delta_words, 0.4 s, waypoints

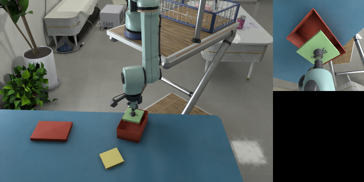R -15 691 751, 0 100 0, -71 0 71, 0. Camera 778, 0 60 80, 100 0 0

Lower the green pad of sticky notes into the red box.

R left 1 down 37
